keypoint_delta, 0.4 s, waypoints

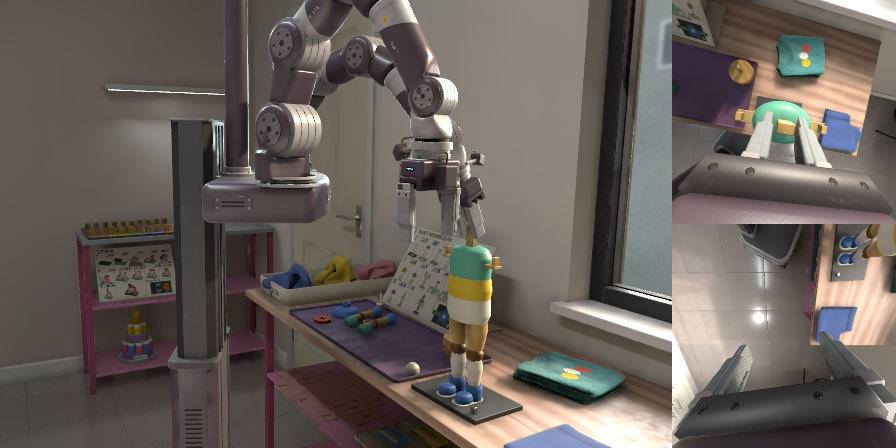R 158 165 1010, 0 100 0, 78 0 63, 94. L 302 211 1318, 35 91 21, 51 -1 -86, 32. Base. Camera 606, 0 15 99, 100 -1 0

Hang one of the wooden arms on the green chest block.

R500500500 L500461517498500504495500502
